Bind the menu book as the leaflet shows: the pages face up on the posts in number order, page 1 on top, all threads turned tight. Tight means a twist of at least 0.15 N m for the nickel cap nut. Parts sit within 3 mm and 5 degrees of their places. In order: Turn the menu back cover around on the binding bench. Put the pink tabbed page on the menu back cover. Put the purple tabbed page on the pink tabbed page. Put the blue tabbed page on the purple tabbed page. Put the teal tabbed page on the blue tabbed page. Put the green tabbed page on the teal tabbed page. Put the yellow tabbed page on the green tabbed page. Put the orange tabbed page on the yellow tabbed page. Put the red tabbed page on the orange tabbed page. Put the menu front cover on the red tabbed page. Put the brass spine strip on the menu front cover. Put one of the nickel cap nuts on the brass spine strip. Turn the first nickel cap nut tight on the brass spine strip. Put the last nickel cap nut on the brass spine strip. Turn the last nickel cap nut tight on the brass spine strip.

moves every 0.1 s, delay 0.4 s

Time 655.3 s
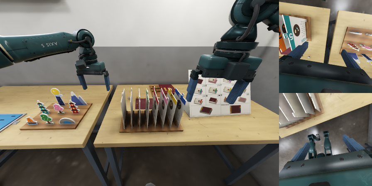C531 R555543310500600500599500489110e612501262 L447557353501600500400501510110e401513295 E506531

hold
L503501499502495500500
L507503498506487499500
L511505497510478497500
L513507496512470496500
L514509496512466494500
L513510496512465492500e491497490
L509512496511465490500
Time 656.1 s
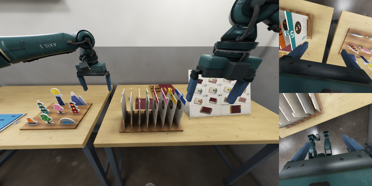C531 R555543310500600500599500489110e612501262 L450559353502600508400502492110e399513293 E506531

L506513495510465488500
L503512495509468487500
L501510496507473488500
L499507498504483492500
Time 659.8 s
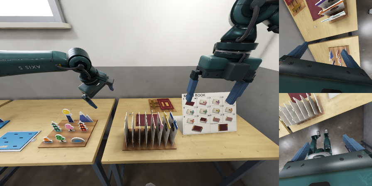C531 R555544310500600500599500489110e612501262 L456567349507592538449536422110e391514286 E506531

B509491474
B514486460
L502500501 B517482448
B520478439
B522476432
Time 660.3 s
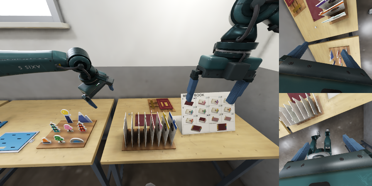C531 R555543310500600500599500489110e614501262 L456567349507592538449536422110e393514288 E506531

B524474426
B524473423
B524472423
B523473425
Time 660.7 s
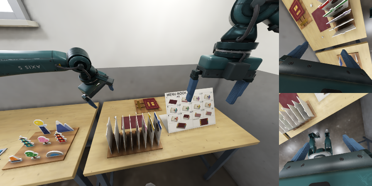C531 R555543310500600500599500489110e615501261 L456567349507592538449536422110e394514290 E506531

B522475430
B520478437
L499500500500500500500 B517482447
B514486457
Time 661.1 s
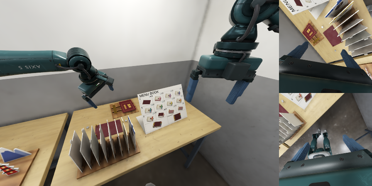C531 R555544310499600500599501489110e615501260 L456567349506592538449536422110e394514290 E506531

B510490469
B506494483
hold
hold
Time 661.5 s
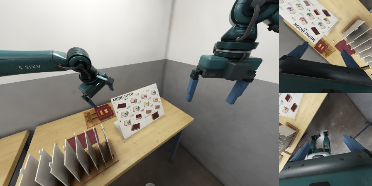C531 R555544310499600500599501489110e613501261 L455567349506592538449536422110e392514288 E506531

hold
hold
hold
hold
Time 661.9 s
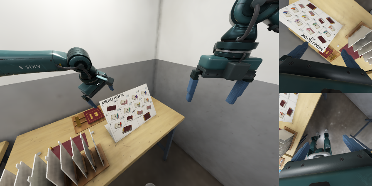C531 R555544310499600500599501489110e612501262 L455567349506592538449536422110e391514286 E506531

hold
E501500
E515503
E542507
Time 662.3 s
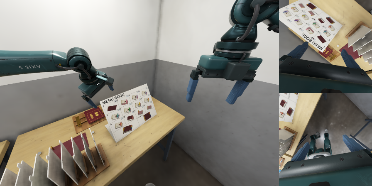C531 R555543310500600500599500489110e612501262 L456567349506592538449536422110e391514286 E506531

E577513
E608519
E629523
E635524
E626522
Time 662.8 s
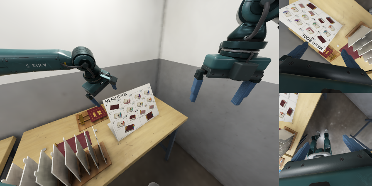C532 R562543305500600500598500480110e615501252 L467567353510592537442536427110e397514296 E511532

E603518
E568512
hold
hold
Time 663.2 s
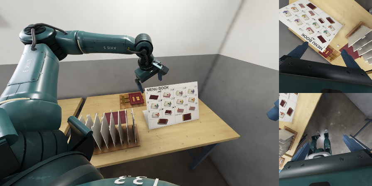C537 R592541264500600500574500433110e611499192 L535565354527592527413536466110e445512340 E541537

hold
hold
hold
hold
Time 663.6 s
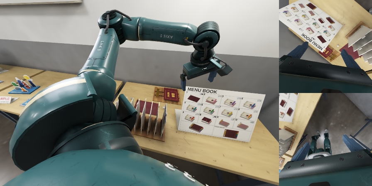C540 R599540236500600500552500414110e595498161 L570564339534592518407536493110e480511352 E558540

L496505503496490494500
L491511506491478488500
L484518511484469483500
L480521516479463480500
L475524522475461479500
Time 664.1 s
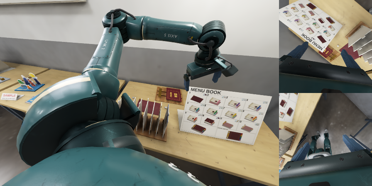C541 R599540235500600500551500414110e595498161 L571564338534592518407536494110e481511352 E559540

L471525527472462480500
L466527532469463481500
L464527536466464483500
L461529539463464486500
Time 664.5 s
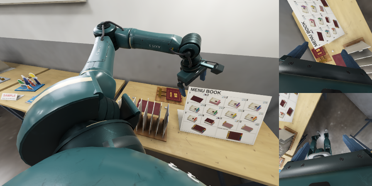C541 R599540235500600500551501414110e595498161 L564572344550585516435549442110e462525355 E559540

L459531541461464488500
L458532541460464491500
L458532540460465495500e477517481
L460532538460464498500
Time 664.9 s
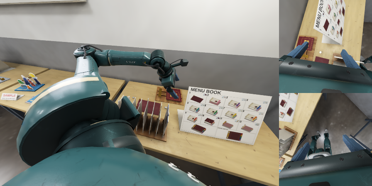C541 R599540235500600500551501414110e595498161 L549583358564576509490520403110e437543348 E559540

L462532535461463501500
L464533530463463505500
L468532525466463508500
L472531521468462511500
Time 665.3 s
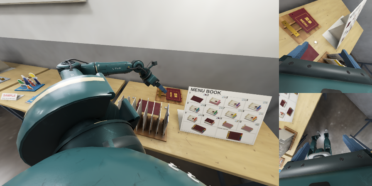C541 R599540235500600500551501414110e595498161 L531597375570571502540462417110e426551340 E559540

L474530517471461514500
L477529512474460516500
L481528508477459517500
L484526505481459519500
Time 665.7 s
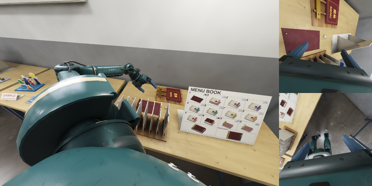C541 R599540235500600500551500414110e595498161 L516610387564577500575437480110e427549341 E559540

L486525503485460520500
L489523501488460521500
L491522498491461522500
L494519497494466521500
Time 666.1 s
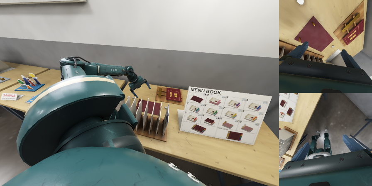C541 R599540235500600500551500414110e595498161 L507623392544590501579461548110e433545345 E559540

L496515498496473518500
L498509499497485511500
L499503499499495504500
hold
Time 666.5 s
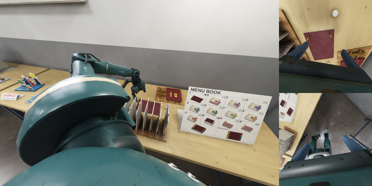C541 R599540235500600500551500414110e595497161 L502633392513599502546492589110e444543352 E559540

hold
hold
hold
L496505498500499500500
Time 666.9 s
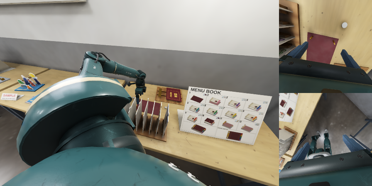C541 R599540235500600500551500414110e595497161 L501636391500600500529500596110e449543354 E559540

L492510495
L490514495500499500500
L493516496500499499500
L497517498
L500517499
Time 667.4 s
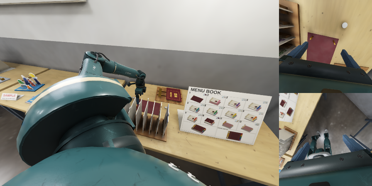C541 R599540235500600500551500414110e595497161 L500637391500600500528500596110e448544353 E559540

L500515500
L500513500
L500508500
hold
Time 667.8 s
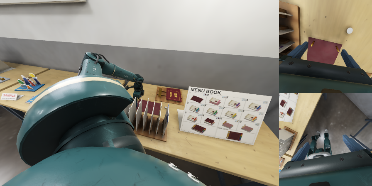C541 R599540235500600500551500414110e595498161 L498644389501600500527500596110e450545354 E559540

hold
L500499500500500500460
L500499500500500500460
L500500500500500500460
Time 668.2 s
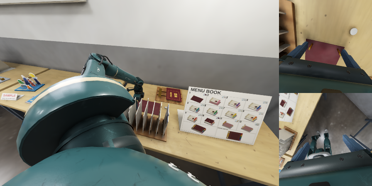C541 R599540235500600500551500414110e595497161 L498648389500600500527500596110e452546354 E559540

L500500500500500500460
L500500500500500500490
L500500500500500500490
L500500500500500500490
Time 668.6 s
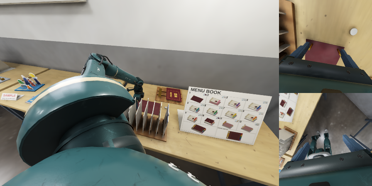C541 R599540235500600500551500414110e595497161 L498648389500600500527500596096e451546354 E559540

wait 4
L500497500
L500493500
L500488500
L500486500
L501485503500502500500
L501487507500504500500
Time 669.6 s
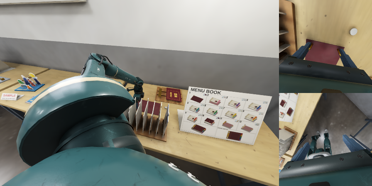C541 R599540235500600500551500414110e595497161 L498647389500600500527500596095e451545354 E559540

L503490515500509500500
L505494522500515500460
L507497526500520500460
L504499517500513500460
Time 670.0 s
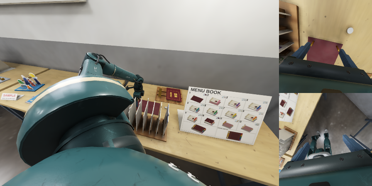C541 R599540235500600500551500414110e595498161 L498641390500600500529500596096e448544353 E559540

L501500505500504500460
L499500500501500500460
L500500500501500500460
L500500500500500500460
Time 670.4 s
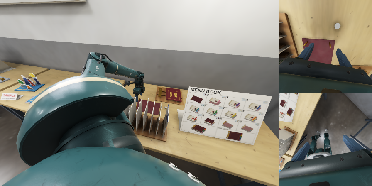C541 R599540235500600500551500414110e595497161 L500639399501600500549500587065e454545355 E559540

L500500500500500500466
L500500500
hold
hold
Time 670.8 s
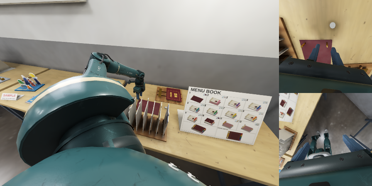C541 R599540235500600500551500414110e595498161 L500639399501600500550499586029e454545355 E559540

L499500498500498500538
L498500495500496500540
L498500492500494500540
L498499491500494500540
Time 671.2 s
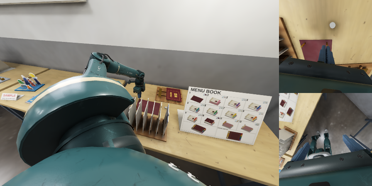C541 R599540235500600500551500414110e595498161 L500639399501600500550499586000e454545355 E559540

L497499491500494500540
L497499491499493500540
L497500491499493500540
L498500491500493500540
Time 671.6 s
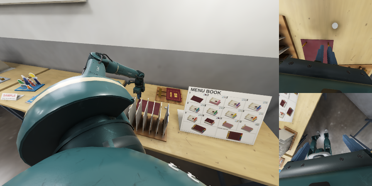C541 R599540235500600500551500414110e595497161 L499639397501600501545499589022e451545354 E559540

L497500491500493500540
L498500492500494500540
L498501495499496500533
L499502498500498501528
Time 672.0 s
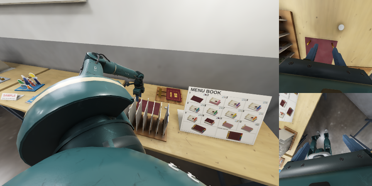C541 R599540235500600500551500414110e595497161 L498639393501600500536500593058e448544353 E559540

L499503499
L500504499500500500512
L500508500
L500512500
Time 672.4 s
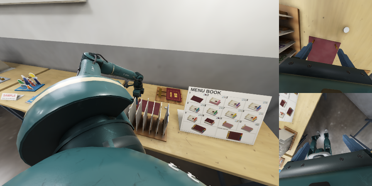C541 R599540235500600500551500414110e595498161 L497639390500600500528500596094e447544353 E559540

L500516500
L500517500
L500515500
L501512500
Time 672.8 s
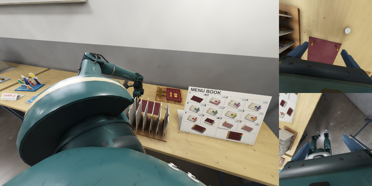C541 R599540235500600500551500414110e595498161 L497642390500600500528500596110e448545353 E559540

L500507500
hold
hold
L500500500500500500460
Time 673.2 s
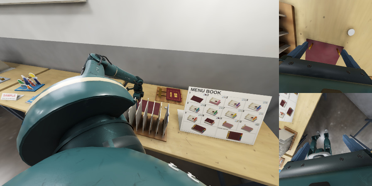C541 R599540235500600500551500414110e595497161 L497648390500600500528500596110e452546354 E559540

L500500500500500500460
L500500500500500500460
L500500500500500500460
L500500500500500500490
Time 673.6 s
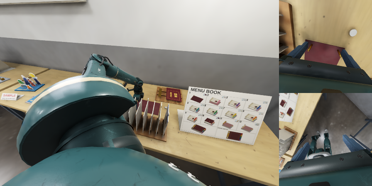C541 R599540235500600500551500414110e595497161 L497649390500600500528500596107e452547355 E559540

L500500500500500500490
L500500500500500500490
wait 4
L500497500
L500494500
L501492500
L500491500
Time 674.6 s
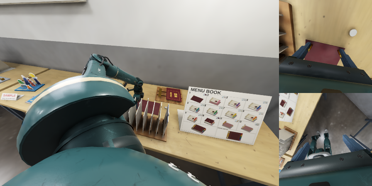C541 R599540235500600500551500414110e595497161 L497649390500600500528500596095e452547355 E559540

L500489500
L500489500
L500490500
L500490500
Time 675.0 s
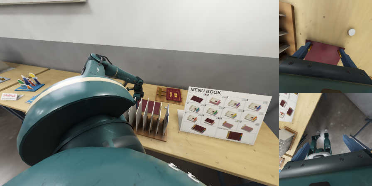C541 R599540235500600500551500414110e595497161 L497647390500600500528500596095e450546354 E559540

L500491500
L500493500
hold
hold
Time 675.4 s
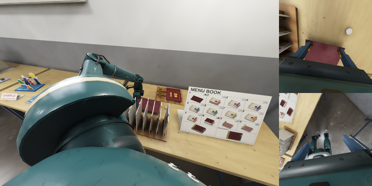C541 R599540235500600500551500414110e595497161 L497642390500600500528500596095e448545353 E559540

hold
L502500509500507500500
L505499519500514500500
L508499527500520499500
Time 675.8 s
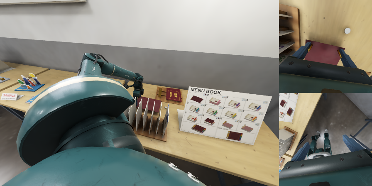C541 R599540235500600500551500414110e595497161 L497640390500600500528500596095e447545353 E559540

L509500531500524500500
L512500530500527500500e531503508
L515499526501529500500
L517498522501530499500
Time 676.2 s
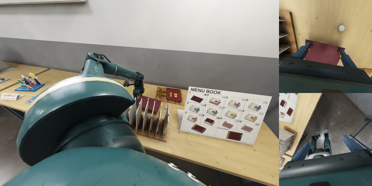C541 R599540235500600500551500414110e595497161 L499640397500600500545500589095e452545355 E559540

L518500517500530500500
L520500513501530500500
L521500510501530500500
L521499507500530500500
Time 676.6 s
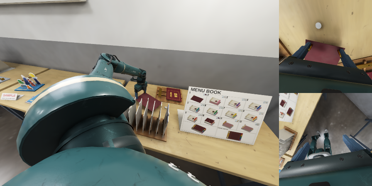C541 R599540235500600500551500414110e595497161 L504640408500600500577500563095e465547357 E559540

L522499504500530500500
L523500502500530500500
L523500499500530500500
L523500496500529500500
